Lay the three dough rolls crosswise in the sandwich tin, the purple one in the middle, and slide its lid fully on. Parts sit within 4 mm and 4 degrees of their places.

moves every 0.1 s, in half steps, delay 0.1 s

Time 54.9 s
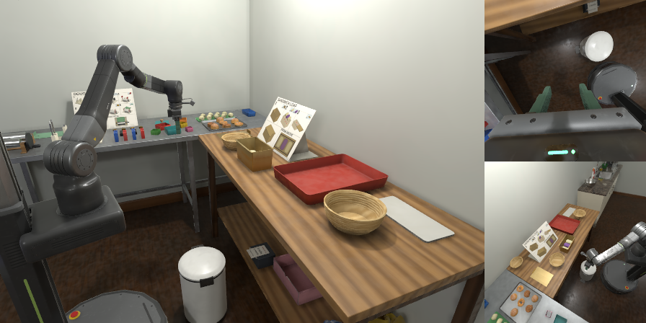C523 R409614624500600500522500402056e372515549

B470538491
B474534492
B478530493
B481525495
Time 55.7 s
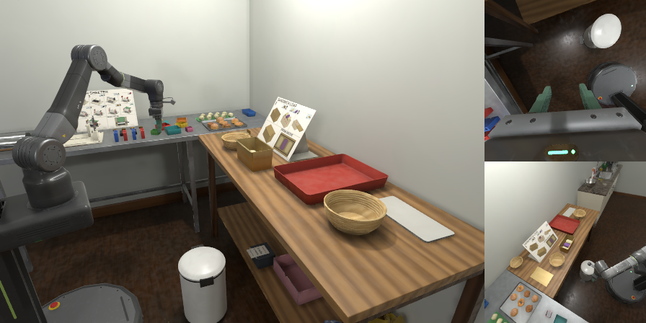C523 R385614632500600500518500402056e345515558

B501503500
B506508499
B512514497
B517520495
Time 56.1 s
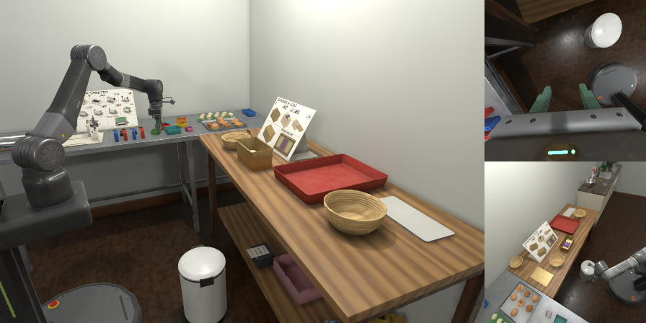C523 R384614633500600500518500402056e344515560

B522526494
B526531493
B530535492
B533540491
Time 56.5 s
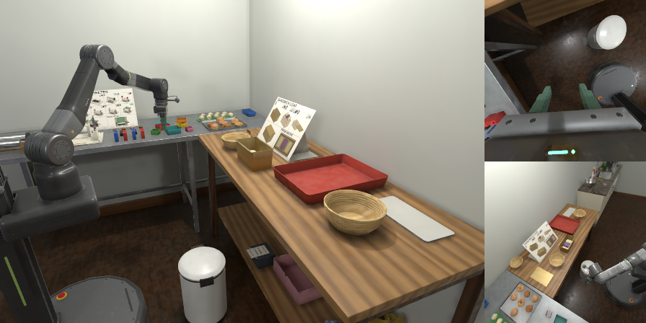C523 R389614646500600500516500401056e347515574

B537544490
B540547490
B542550489
B544552488
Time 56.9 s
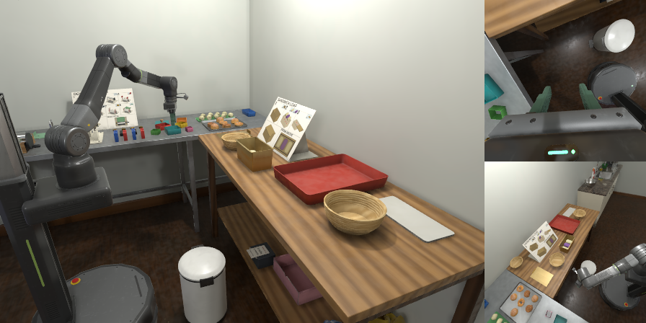C523 R398614668500600500513500401056e354515597

B545553488
B546554488
B546554488
B545553488
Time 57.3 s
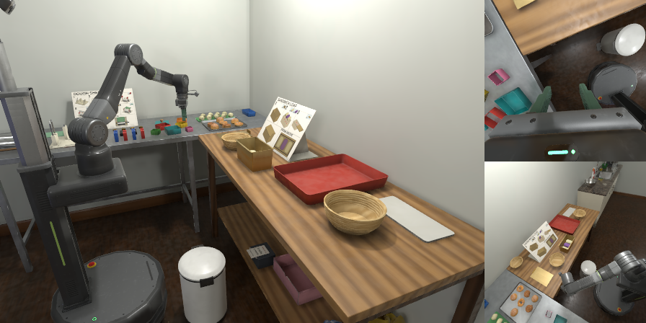C523 R409614695500600500509500400056e363515625

B544552488
B542550488
B540548489
B538544490
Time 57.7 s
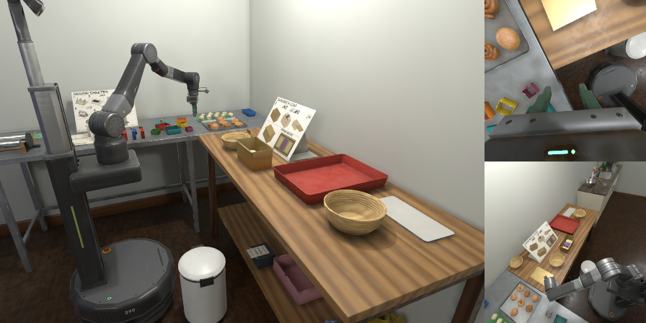C523 R422614720500600500506500400056e373515652

B535541491
B530536492
B526532493
B522526494
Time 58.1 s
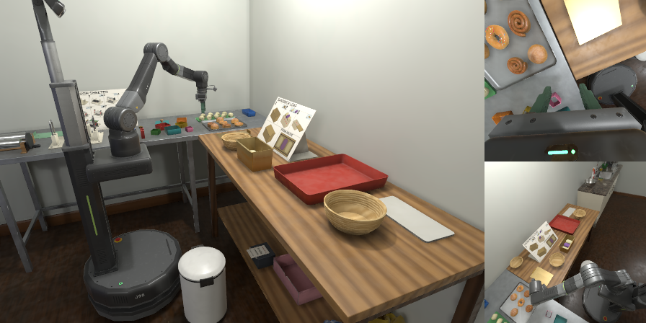C523 R432614741500600500503500400056e381515674

B518521495
B513515497
B508509498
hold
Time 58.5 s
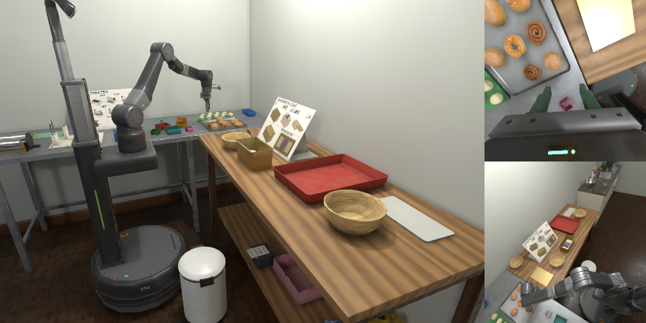C523 R438614751500600500501500400056e386514685

hold
hold
hold
R503500499500498500478
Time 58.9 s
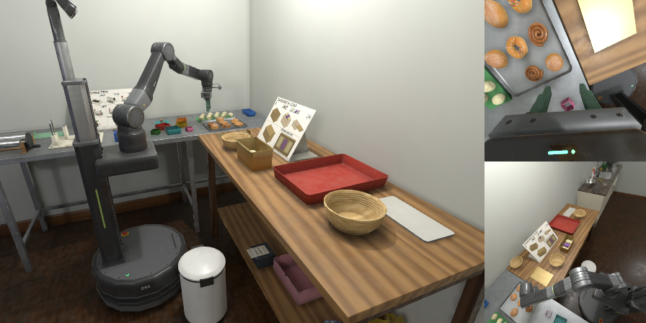C523 R439614751500600500501500400056e387515686

R518502491504482502500
R536504483509464505500
R552508478513450505500
R560510477515442506500
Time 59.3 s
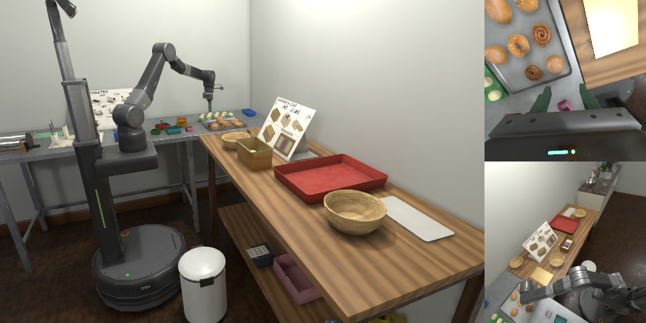C523 R443615750498600503515503401055e390515685

R560512475516440504500
R562510476517440502500
R562510476519438499500
R563510474520438497500
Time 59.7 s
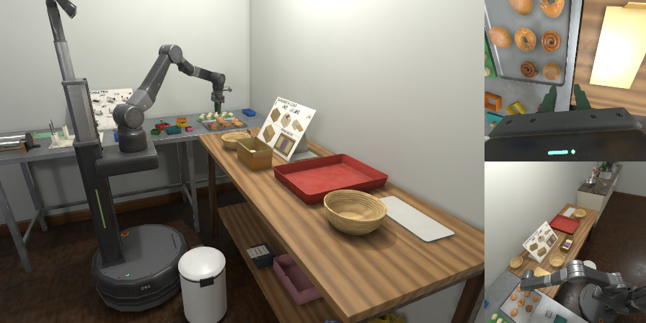C523 R456618746491599512556515418034e400518682

R563510474521440495500
R562510476522442493500
R562510476523442492500
R563510474523442490500
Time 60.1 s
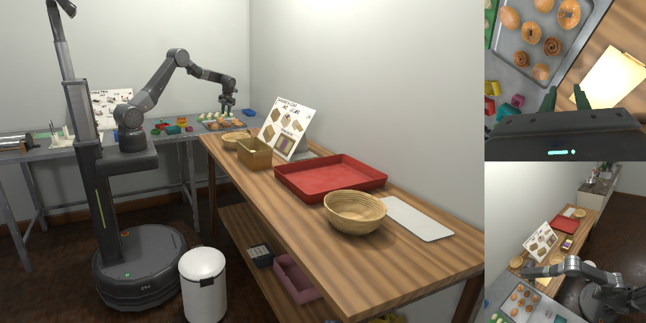C523 R470621741486596523586523455034e410523678

R565510475525442486500
R568510475526442484500
R574512471525446482500
R578514469524450481500
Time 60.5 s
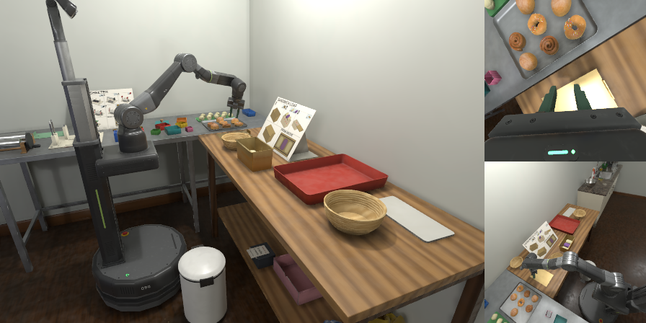C523 R485623736483593533598519500034e421530674

R576512472520460483500
R569510473515470488500
R555510477512480490500
R540506485508488493500
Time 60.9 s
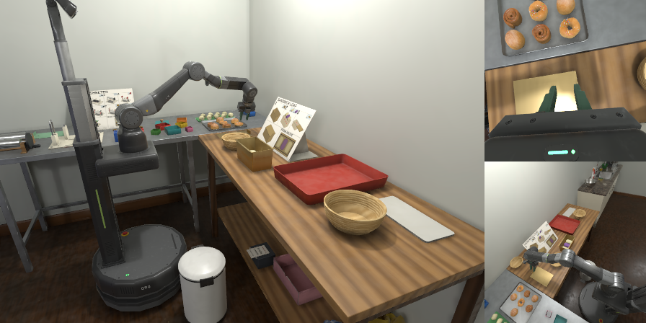C523 R501626730481589541595505532034e432541670

R521502491505494496500
hold
hold
hold
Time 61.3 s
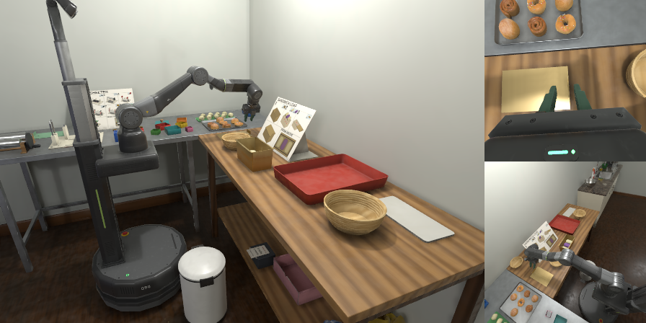C523 R507627727482588544592500538034e435546668

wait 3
R498498499
hold
R497500501
hold
R498498499
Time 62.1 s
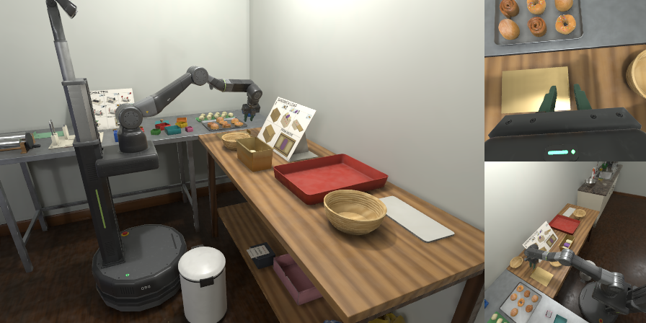C523 R507628728482588544593500538034e435546668

hold
R501508498504500500500
R502526501515502506500
R504542502522502509500
R505550503527502510500
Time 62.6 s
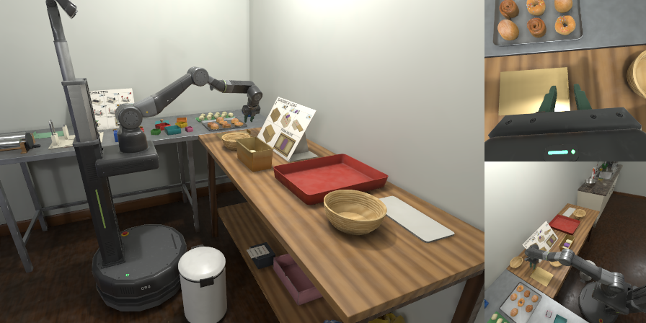C523 R507630728481586548593500537034e437548667

R502552505523502508500
R497552510513502505500
R494544511505500503500
R494534511502500501500
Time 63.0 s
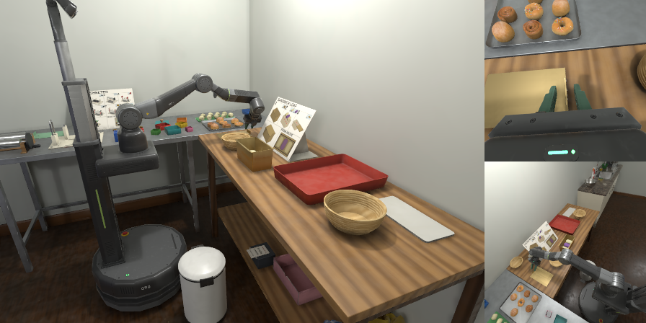C523 R508642730477576560593500536034e442556665

R495520504
R497508501
hold
hold
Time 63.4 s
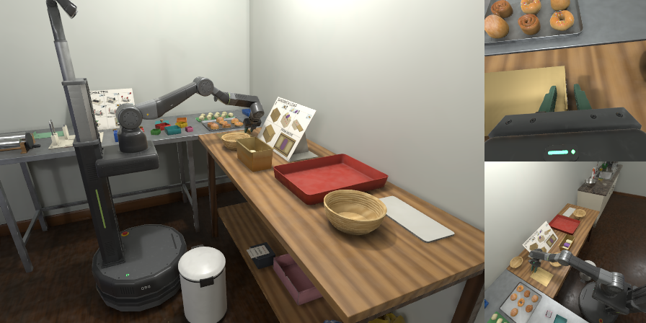C523 R508647731476576561593500536034e442560666

R498498499500500500466
hold
hold
hold
hold
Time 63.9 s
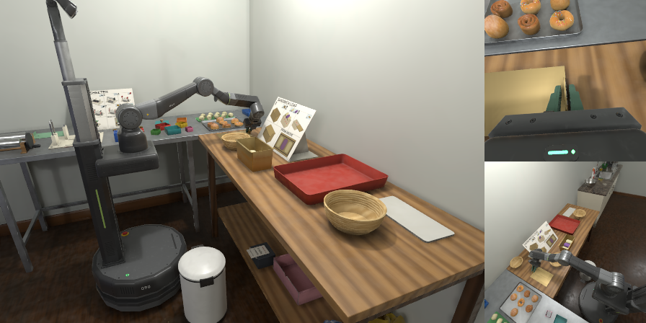C523 R508647731476576561593500536005e442560666

hold
R499494497
R499476497
R498456499
R496444498
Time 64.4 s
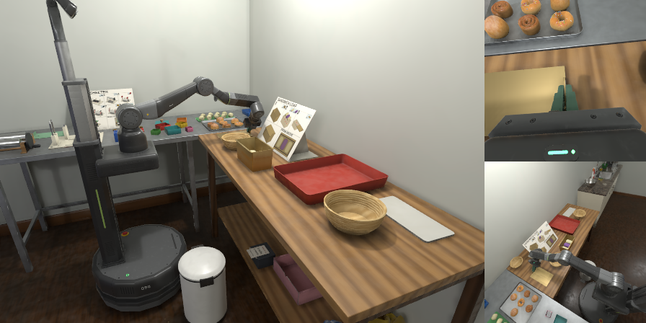C523 R508646731476576561593500536003e442559666

R496442498
R498450499
R498464499
R498480499
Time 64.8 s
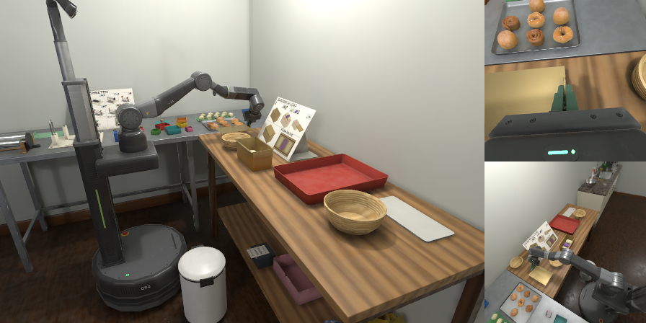C523 R508634731477576561593500536003e440552665

hold
hold
hold
R504484471501508503500
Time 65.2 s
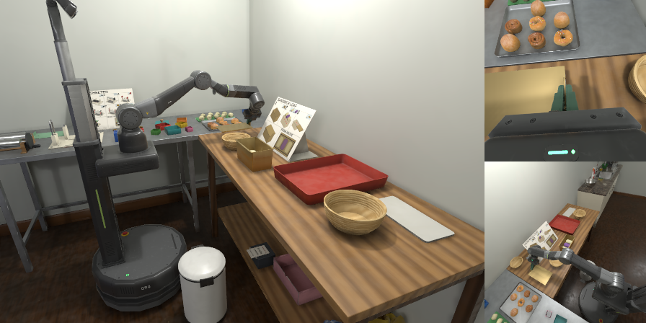C523 R508632731477576561593500536003e440551665

R512468443501518503500
R519456422500524500500
R521456414497528501500
R524458407499530502500
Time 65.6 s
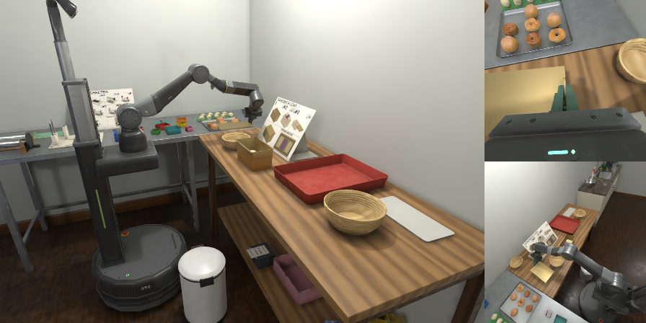C523 R511626719486575564597500522003e439542658

R525462405499530502500
R524466402499530502500
R525470400499530502500
R525476400500532500500
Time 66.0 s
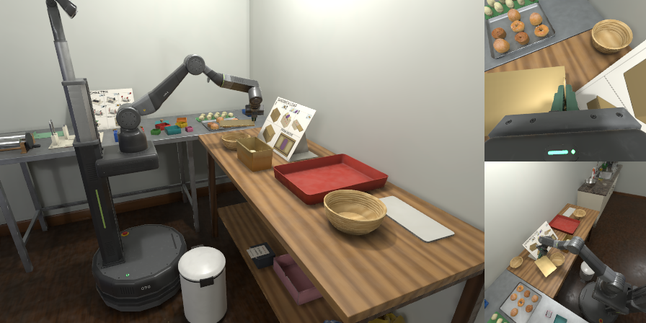C523 R517618698500575566600500499003e436529646

R524478399500532500500
R524478399499532502500
R525478400499532502500
R525478400499532502500
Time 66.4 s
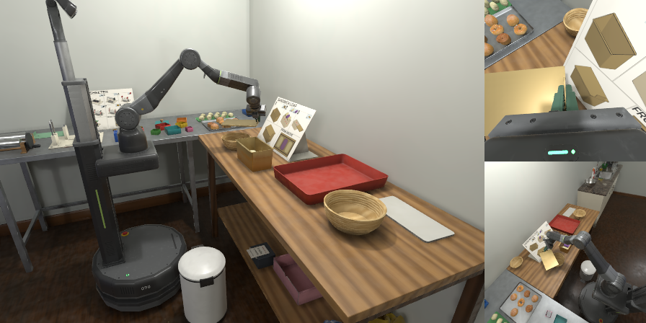C523 R523614676517576563597500475003e433521635

R525478398500532500500
R525478398500532500500
R525480398499532502500
R524480399499532502500
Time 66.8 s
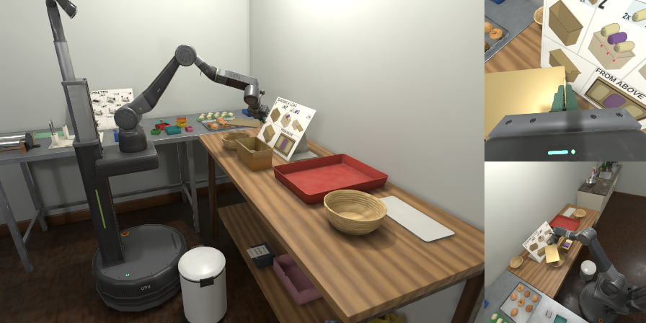C523 R529610653532576557588500452003e430516625

R524478399500532500500
R523478397500532500500
R523478397502532501500
R524478399502530501500
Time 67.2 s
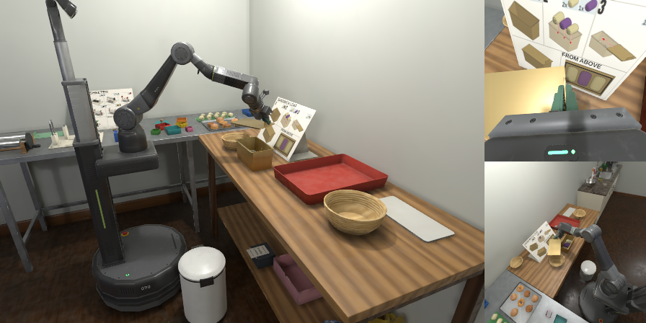C523 R535606631544576548573500432003e428514617

R522478398500528500500
R522478398500528500500
R522478398500528500500
R522480398500524500500
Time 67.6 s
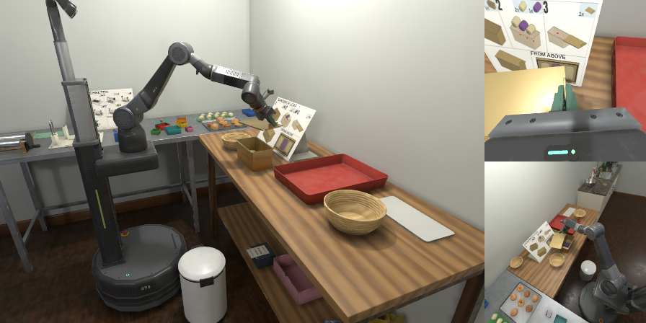C523 R540602608554576537557500418003e428514609

R522478398500522500500
R519478399500518500500
R519478404500514500500
R517480412500510500500
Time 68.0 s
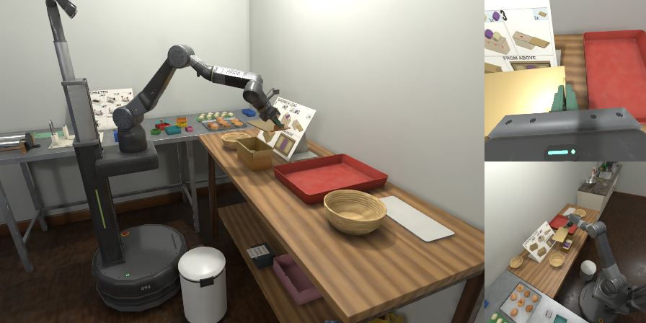C523 R545598585559576528544500410003e429517601

R514484426501508498500
R510486442
R505488460500502500500
R502492479502502501500
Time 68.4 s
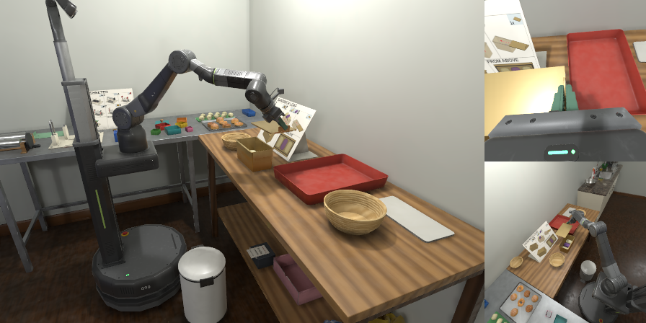C523 R549595570560576526540500408003e432521594

R499494493
hold
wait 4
R495496504
hold
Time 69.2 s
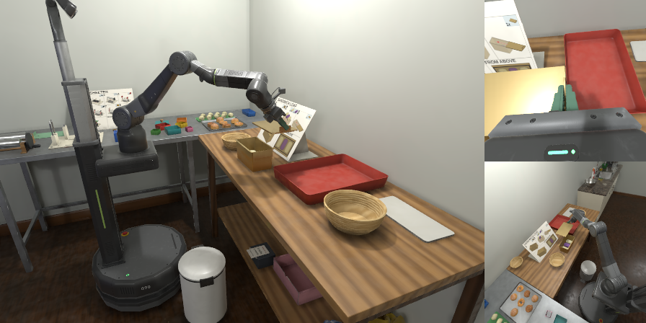C523 R549594568560576525539500408003e432523592

hold
hold
R497498501503500499500
hold
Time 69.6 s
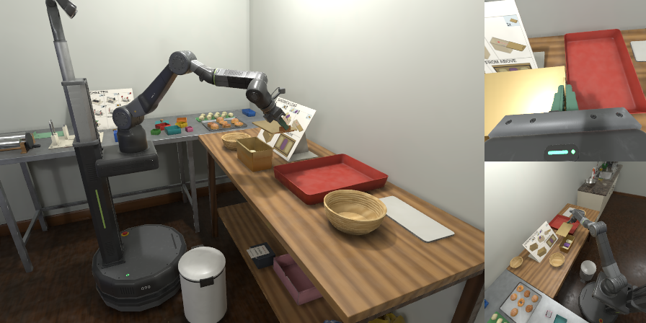C523 R549594569560576525539500408003e432523593

hold
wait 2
R493510474
R490524445
R489538422
